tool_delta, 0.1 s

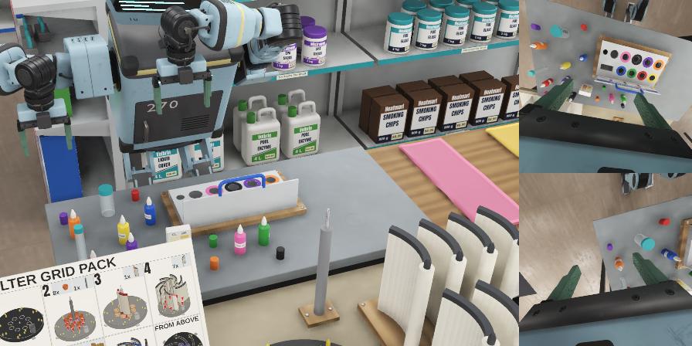R -517 925 1503, 0 100 0, 94 1 34, 94. L -172 808 1520, 0 100 0, 94 0 34, 110. Base. Camera 1142, 1 55 83, 100 -2 0

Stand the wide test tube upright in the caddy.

R502499541500500500494 L500500500 B500500500
